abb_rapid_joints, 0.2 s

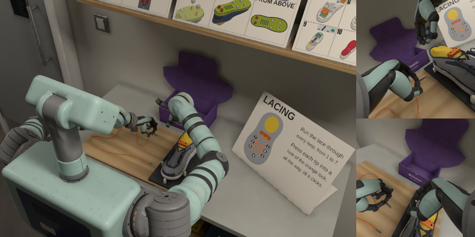R joints 69 14 -52 64 75 -81 88, 565 72 172, -23 39 -89, 97 1 -24, 4, tips 15 28 91, 15 51 92, 6 37 63. L joints 40 48 -48 98 51 -49 68, 542 140 112, 11 -39 -92, -98 13 -18, 0, tips 15 -32 91, 16 -43 92, 5 -38 53. Torso joints 358. Base. Camera -366 -492 1150, 66 37 -65, 49 -87 0
T_ROB_R: MoveAbsJ [69.2,14.4,-51.6,64.5,74.7,-80.9,88.5], vmax, fine, tool0;
T_ROB_R: g_MoveTo 3.6;
T_ROB_R: Set_thumb [14.7,27.8,90.5];
T_ROB_R: Set_index [15.2,51.2,91.7];
T_ROB_R: Set_middle [5.5,36.8,62.7];
T_ROB_L: MoveAbsJ [39.9,47.7,-47.9,97.9,50.8,-48.6,68.5], vmax, fine, tool0;
T_ROB_L: g_MoveTo 0.0;
T_ROB_L: Set_thumb [14.5,-31.9,90.7];
T_ROB_L: Set_index [16.0,-43.5,92.2];
T_ROB_L: Set_middle [5.2,-38.0,53.0];
Set_torso [358.4];
Set_base [0.0,0.0,0.0];

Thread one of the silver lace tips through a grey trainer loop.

T_ROB_R: g_MoveTo 3.4;
T_ROB_R: Set_thumb [14.6,27.7,90.6];
T_ROB_R: Set_index [15.3,51.3,91.7];
T_ROB_R: Set_middle [5.5,36.8,62.8];
T_ROB_L: MoveAbsJ [35.7,46.1,-43.7,103.7,41.7,-54.2,78.3], vmax, fine, tool0;
T_ROB_L: Set_thumb [16.5,-43.8,83.6];
T_ROB_L: Set_index [18.8,-32.4,84.1];
T_ROB_L: Set_middle [5.2,-38.0,52.9];
Set_base [0.0,-0.1,0.0];
